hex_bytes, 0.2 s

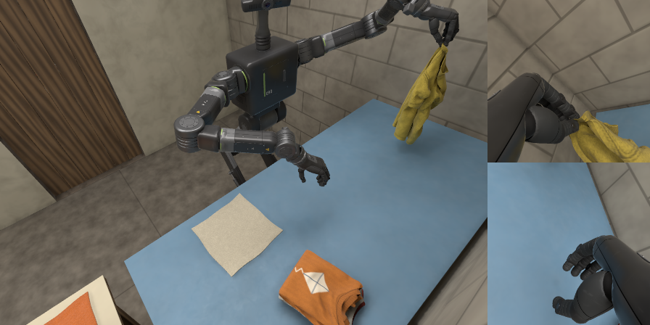R 182 740 665, 0 100 0, 100 0 5, 39, tips 15 20 124, 21 74 126, 4 74 125, -13 75 122, -27 76 109. L 664 397 954, 35 92 -16, -83 38 40, 0, tips 14 -41 125, 21 -51 126, 4 -50 125, -12 -47 122, -28 -48 109. Base. Camera 1712, -6 69 72, 100 9 0

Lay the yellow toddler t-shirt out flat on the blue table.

80080080080080080096E8008008008008008008008008008008008008008008009308357A87F883E8B0FFF800800800800800800800800800800800800800800800800800800
